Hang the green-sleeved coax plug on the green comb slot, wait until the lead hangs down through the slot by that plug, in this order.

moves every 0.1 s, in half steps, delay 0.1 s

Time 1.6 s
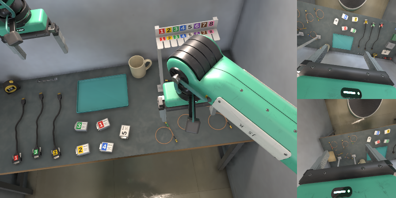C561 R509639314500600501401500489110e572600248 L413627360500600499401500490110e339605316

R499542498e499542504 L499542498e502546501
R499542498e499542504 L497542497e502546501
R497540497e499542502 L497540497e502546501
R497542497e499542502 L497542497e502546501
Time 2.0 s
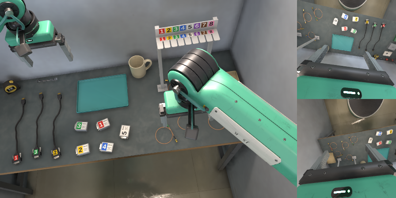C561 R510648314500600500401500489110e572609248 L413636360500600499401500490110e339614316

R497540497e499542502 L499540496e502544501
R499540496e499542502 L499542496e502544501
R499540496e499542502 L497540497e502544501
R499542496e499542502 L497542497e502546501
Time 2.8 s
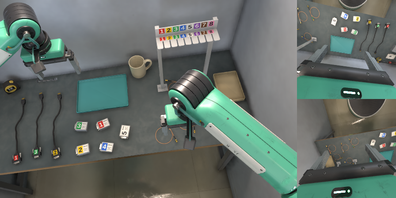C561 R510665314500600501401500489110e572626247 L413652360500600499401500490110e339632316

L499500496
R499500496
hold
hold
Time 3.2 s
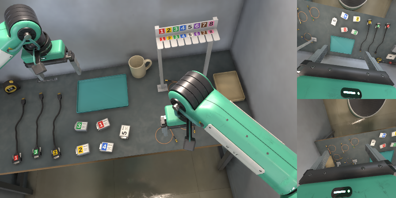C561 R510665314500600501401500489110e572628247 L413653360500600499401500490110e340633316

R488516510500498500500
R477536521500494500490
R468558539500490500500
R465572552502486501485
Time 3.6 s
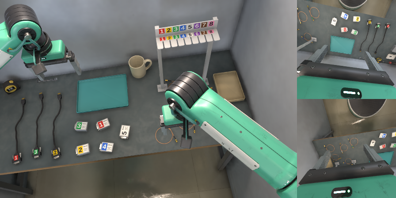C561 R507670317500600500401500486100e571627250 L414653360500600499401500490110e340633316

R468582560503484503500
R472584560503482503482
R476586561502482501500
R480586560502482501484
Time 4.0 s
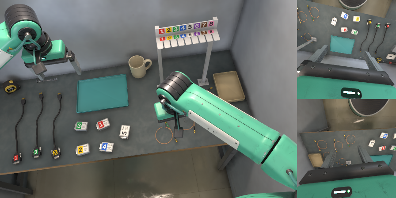C561 R501687330499600501403499475067e568625263 L414653360500600499401500490110e340633316

R485586561502482501500
R488588560502482501487
R490590559502484501500
R491592555502486499495
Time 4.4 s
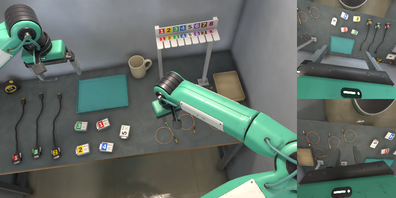C561 R498706343498600501407498463037e563626278 L413653360500600499401500490110e339633316

R492592552502488499500
R493594548502490499500
R492598542501490498500
R490600536501492498500
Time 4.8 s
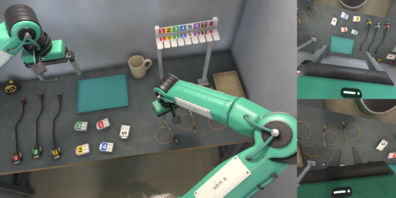C561 R496725354498600500411499455032e558629293 L413653360500600499401500490110e339633316

R488602531501494498500
R486600525499496498500
R486586517
R486568510502498499500
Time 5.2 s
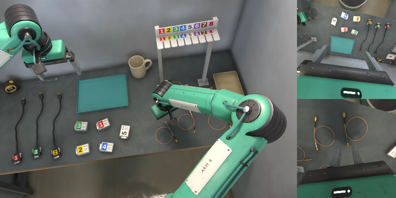C561 R494747360500600499413500451032e550636308 L413653360500600499401500490110e339633316

R489546505
R492530502
R494514500
hold
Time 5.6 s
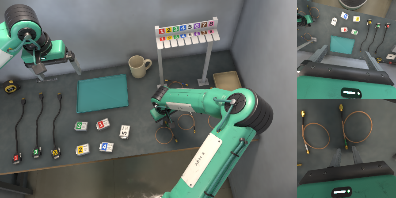C561 R492756361500600500413500451032e546641315 L413653360500600499401500490110e339633316

hold
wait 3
R499496498
R499494496
hold
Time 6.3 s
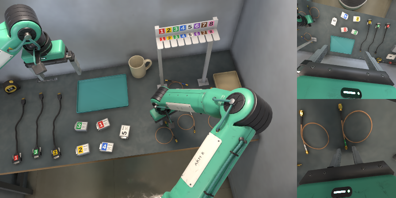C561 R492756361500600500413500451032e545641315 L413653360500600499401500490110e339633316

hold
hold
R499500498500500500493
R499506498
R501510498
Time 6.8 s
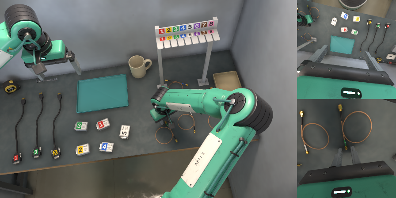C561 R492756361500600500413500451025e546641315 L413653360500600499401500490110e339633316

R501510498
R499510498
R498510499
R498510499
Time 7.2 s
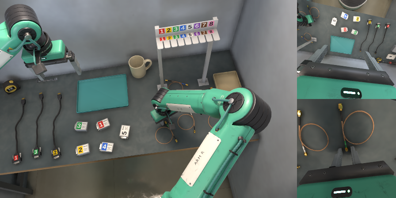C561 R492759361500600500413500451025e545642316 L414653360500600499401500490110e339633316

R499508498
R499498498
hold
hold
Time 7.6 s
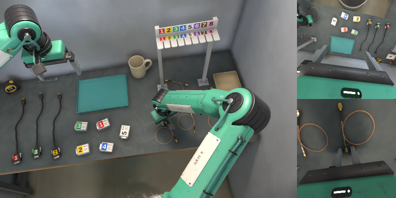C561 R492759361500600500413500451025e545643316 L413653360500600499401500490110e339633316

hold
hold
hold
R499498498500500500475
hold
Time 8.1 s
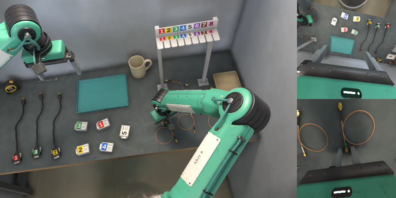C561 R492759361500600500413500451025e545643316 L413653360500600499401500490110e339633316

R499496498
hold
hold
hold
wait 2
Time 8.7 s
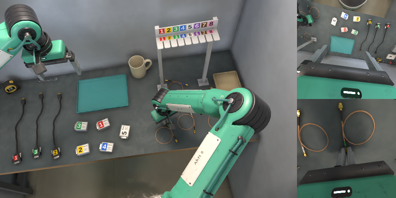C561 R492759361500600500413500451007e545642316 L414653360500600499401500490110e339633316

R498482499
R498466499502502501500
R499448498507508504500
R499438498514516506500
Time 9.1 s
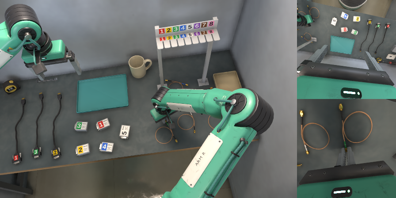C561 R492755361499600501412500452007e546641314 L413653360500600499401500490110e339633316

R500430500521522506500
R502428501523524508500
R503430503525526507500
R503434503526526505500
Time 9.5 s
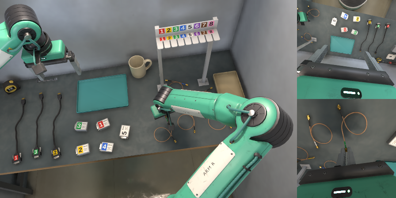C561 R493741362495599516406501466007e552634304 L413653360500600499401500490110e339633316

R501436504526526503500
R503436503526526503500
R503438503527526500500
R503440503527526500500
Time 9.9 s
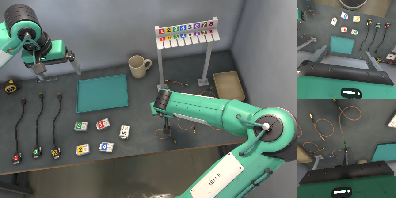C561 R494728363497593535401503485007e554626294 L413653360500600499401500490110e339633316

R503440503527526498500
R506440505529526498500
R506440505529526498500e497486484
R506442505528524496500e505500490
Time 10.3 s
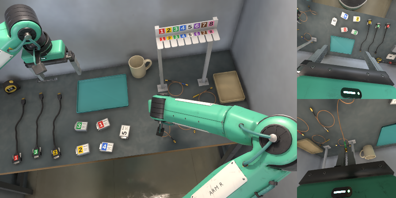C561 R495716364506584553400505504007e554620288 L413653360500600499401500490110e340633316

R506442505529524493500e508508498
R506440507529524493500e499500502
R506440507529522493500e487486504
R507440508531522491500e486490510
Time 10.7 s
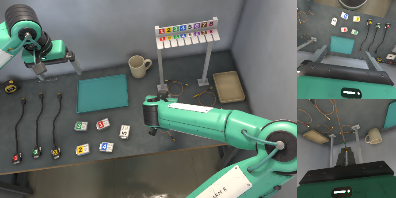C561 R497704365519572567403505523007e555621286 L414653360500600499401500490110e340633316

R507440508531520491500e490500515
R509438510530520489500e484496517
R512438513530520489500e483494520
R510436514531518487500e486504525
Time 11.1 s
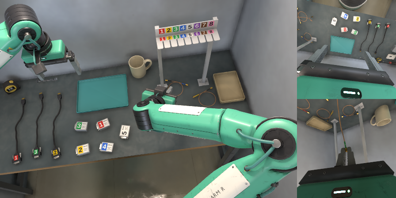C561 R499691368534554577408505538007e553619287 L414653360500600499401500490110e339633316

R511434516531516487500e495516526
R514434519531516487500e494512523
R519432523533510486500e491500513
R521428527535504484500e492492502
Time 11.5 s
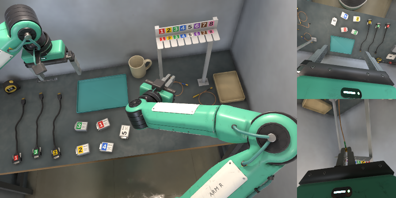C561 R502678372547533582413503549007e552620291 L414653360500600499401500490110e340633316

R525426534535498484500e502496493
R527428542533496484500e508502491
R528440546528496488500
R521456544521496492500
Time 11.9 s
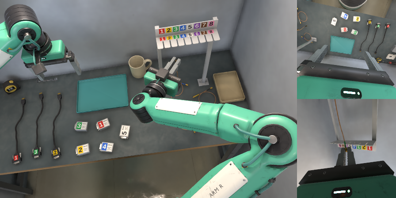C561 R507664380549508587413500549007e552620289 L413653360500600499401500490110e339633316

R512474534511498495500
R504486522
R498494509
R498496501
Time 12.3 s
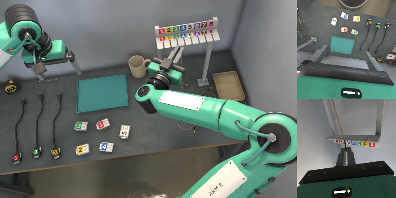C561 R510659387548500588412500548007e552620290 L413653360500600499401500490110e339633316

hold
hold
hold
hold
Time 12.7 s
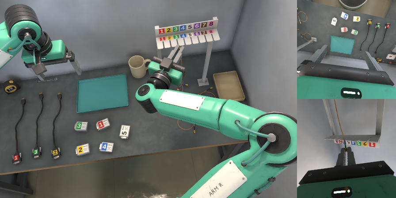C561 R510659387548500588412500548007e552620290 L414653360500600499401500490110e339633316

hold
R495498497
hold
hold
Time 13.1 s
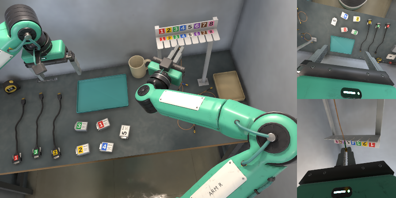C561 R510659387548500588412500548007e552620290 L414653360500600499401500490110e339633316

hold
hold
hold
hold
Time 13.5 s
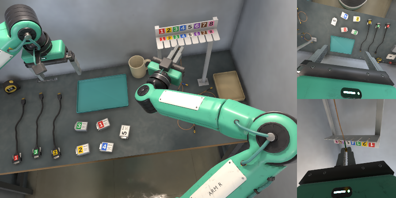C561 R510659387548500588412500548007e552620290 L414653360500600499401500490110e339633316

hold
hold
hold
R496500507
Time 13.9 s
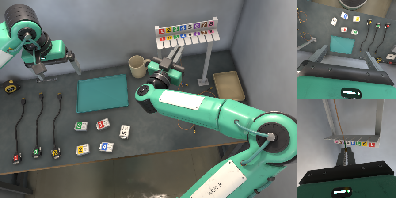C561 R510659387548500588412500548007e552620290 L413653360500600499401500490110e339633316

R494502516
R494504523
R494504523
R495502518
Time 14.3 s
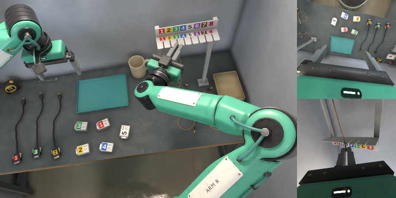C561 R509660391548500588412500548007e550620292 L413653360500600499401500490110e339633316

R496498516
R497498518
R495498520
R495498518e492508517
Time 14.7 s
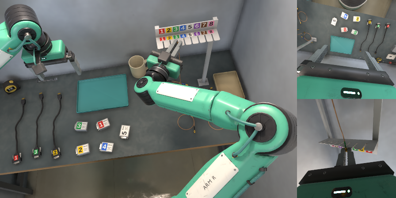C561 R509661395548500588412500548007e548620295 L414653360500600499401500490110e339633316

R495496512
R495496506
hold
hold
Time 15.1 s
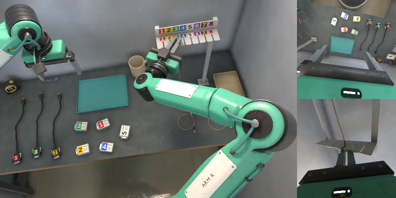C561 R508661398548500588412500548007e547621297 L414653360500600499401500490110e340633316

hold
hold
R497498497
R497500497
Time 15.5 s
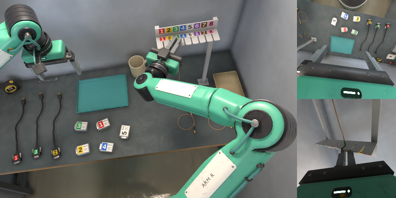C561 R508661398548500588412500548007e547620297 L414653360500600499401500490110e339633316

R497506497
R497498497
hold
hold
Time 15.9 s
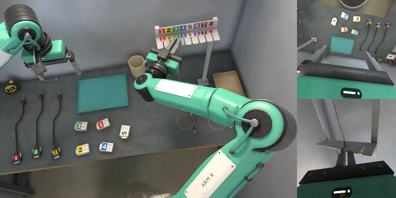C561 R508661398548500588412500548007e547621297 L414653360500600499401500490110e339633316

hold
hold
hold
R497496497500500500515
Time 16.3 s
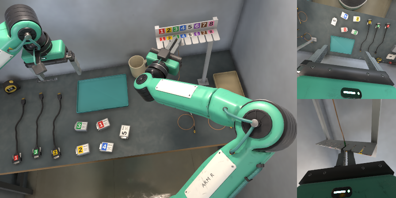C561 R508661398548500588412500548007e547620297 L414653360500600499401500490110e339633316

hold
hold
hold
R499496498502500499506
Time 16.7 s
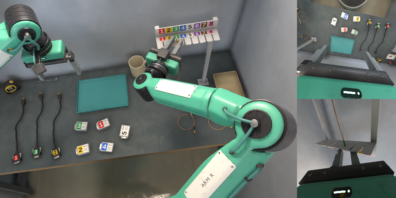C561 R508661398548500588412500548022e547620297 L413653360500600499401500490110e339633316

R496496493
R491494484500500500500
R479490464
R466488441
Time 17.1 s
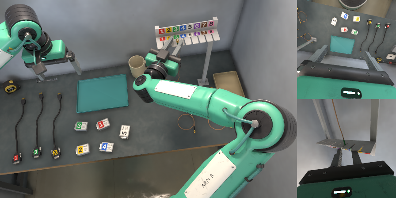C561 R507660396548500588412500548028e547620297 L414653360500600499401500490110e340633316

R456488421
R451490410500500500503e485480492
R455492419e484484496
R465494437e484486501
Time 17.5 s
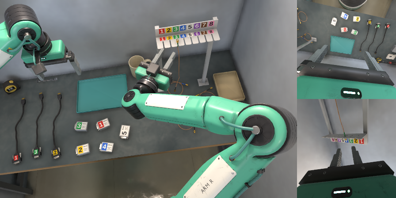C561 R499659380548500588412500548031e545616293 L413653360500600499401500490110e340633316

R479496463
hold
hold
hold
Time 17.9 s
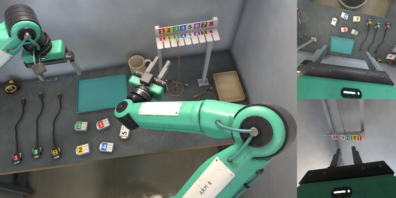C561 R495658374548500588412500548031e543614293 L413653360500600499401500490110e340633316

hold
hold
hold
hold
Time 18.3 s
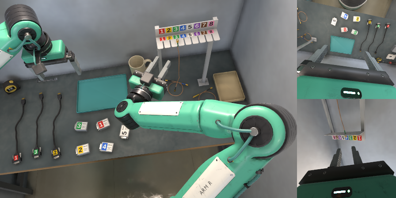C561 R495658374548500588412500548031e543614293 L413653360500600499401500490110e340633316

hold
hold
hold
hold
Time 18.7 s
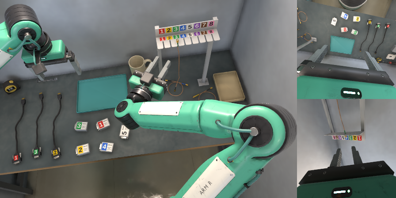C561 R495658374548500588412500548031e543614293 L413653360500600499401500490110e340633316

hold
hold
hold
hold
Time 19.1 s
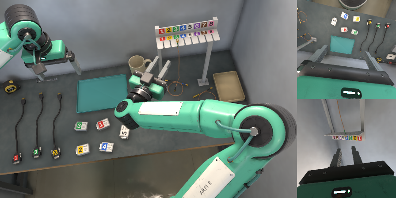C561 R495658374548500588412500548031e543614293 L413653360500600499401500490110e340633316

hold
hold
hold
hold
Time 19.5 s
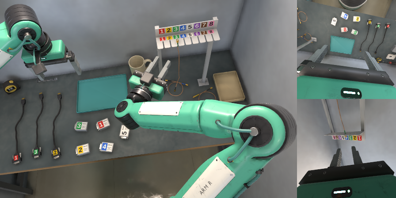C561 R495658374548500588412500548031e543614293 L413653360500600499401500490110e340633316

hold
hold
hold
hold
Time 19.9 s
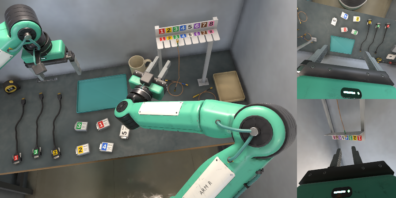C561 R495658374548500588412500548031e543614293 L413653360500600499401500490110e340633316

hold
hold
hold
hold
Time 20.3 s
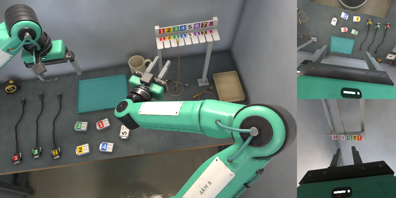C561 R495658374548500588412500548031e543614293 L413653360500600499401500490110e340633316

hold
hold
hold
hold
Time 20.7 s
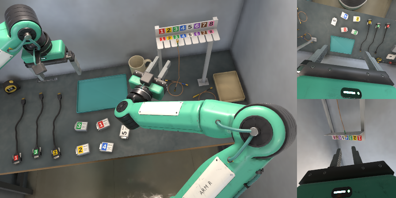C561 R495658374548500588412500548031e543614293 L413653360500600499401500490110e340633316

done
